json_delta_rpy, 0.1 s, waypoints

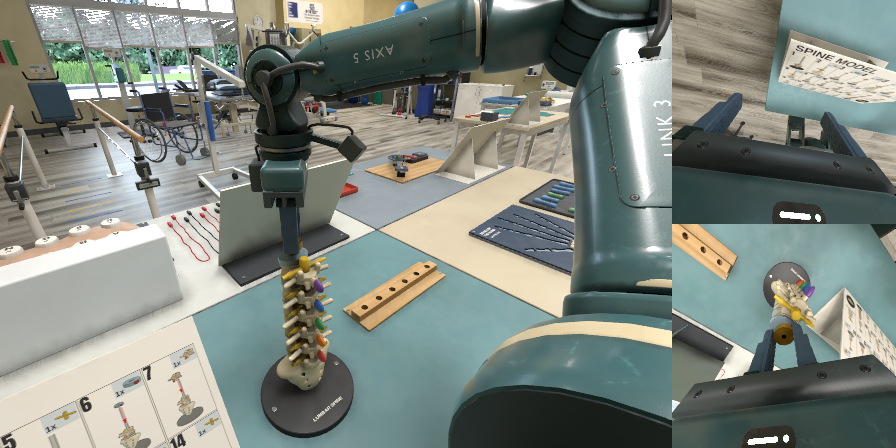R 432 -265 318, 0 0 -100, -78 62 0, 25. L 361 298 380, 0 0 -100, 0 -100 0, 110. Base. Head -41 28. Camera 99 -60 543, 67 -58 -46, -65 -76 0

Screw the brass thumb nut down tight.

{"right": {"position": {"x": 0.6, "y": 0.7, "z": 0.5}, "rotation": {"roll": 0.0, "pitch": 0.0, "yaw": 0.2}, "grip": 0.32}, "left": {"position": {"x": 0.0, "y": 0.1, "z": 0.0}}, "base": {"forward": 0.4, "left": -0.2, "turn_left": 0.0}, "head": {"pan": -0.1, "tilt": 0.0}}
